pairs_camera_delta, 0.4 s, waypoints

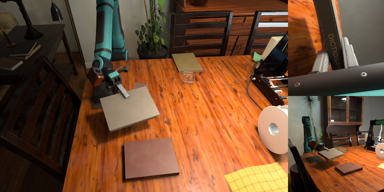R -81 7 800, 58 70 -42, 7 -56 -82, 22. Camera 680, 0 -72 -69

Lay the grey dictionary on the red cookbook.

position x=+55 y=+89 z=-87 rotation rx=-0.6 ry=+9.9 rz=+9.4 grip=-22
